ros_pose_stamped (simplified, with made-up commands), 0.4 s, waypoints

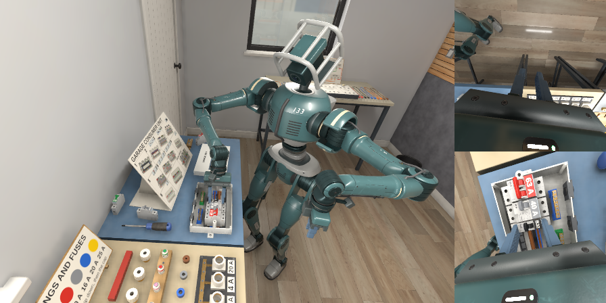R 492 7 77, 22 27 -94, 76 -65 0, 44. L 395 381 197, 0 1 -100, 77 64 0, 22. Base. Camera 949 566 847, -54 -61 -58, -77 63 6
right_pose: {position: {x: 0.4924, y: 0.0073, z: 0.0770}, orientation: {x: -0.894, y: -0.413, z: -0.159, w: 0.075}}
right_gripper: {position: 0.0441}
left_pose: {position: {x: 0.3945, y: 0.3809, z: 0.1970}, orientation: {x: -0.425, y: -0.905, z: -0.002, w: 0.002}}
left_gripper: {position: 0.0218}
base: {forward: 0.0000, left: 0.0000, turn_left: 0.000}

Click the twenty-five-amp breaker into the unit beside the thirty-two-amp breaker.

right_pose: {position: {x: 0.4926, y: 0.0072, z: 0.0788}, orientation: {x: -0.894, y: -0.413, z: -0.159, w: 0.075}}
right_gripper: {position: 0.0541}
left_pose: {position: {x: 0.3945, y: 0.3810, z: 0.1969}, orientation: {x: -0.425, y: -0.905, z: -0.002, w: 0.002}}
base: {forward: 0.0000, left: 0.0001, turn_left: 0.000}
